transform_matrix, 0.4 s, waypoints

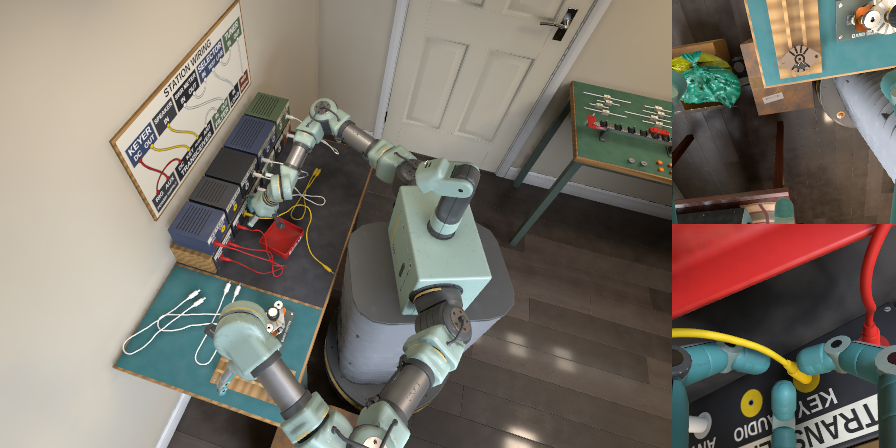R 530 -315 27, 47 -18 -87, 88 18 44, 21, tips 0 -20 133, 16 9 132, -15 9 131. L 458 281 310, 0 0 -100, 0 -100 0, 142, tips 0 82 147, 71 -41 147, -71 -41 147. Base. Camera 352 508 1190, -8 -55 -83, -100 6 5
right matrix: -0.078 0.881 0.467 0.530 0.968 0.180 -0.177 -0.315 -0.240 0.438 -0.866 0.027; gripper: 0.021; thumb: 0.000 -0.020 0.133; index: 0.016 0.009 0.132; middle: -0.015 0.009 0.131
left matrix: 1.000 0.001 -0.002 0.458 0.001 -1.000 -0.001 0.281 -0.002 0.001 -1.000 0.310; gripper: 0.142; thumb: 0.000 0.082 0.147; index: 0.071 -0.041 0.147; middle: -0.071 -0.041 0.147
base: 0.000 0.000 0.000

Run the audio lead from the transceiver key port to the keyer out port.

right matrix: -0.350 0.894 0.281 0.469 0.914 0.391 -0.106 -0.283 -0.205 0.219 -0.954 0.079; gripper: 0.024; thumb: 0.000 -0.021 0.133; index: 0.017 0.010 0.133; middle: -0.017 0.010 0.133
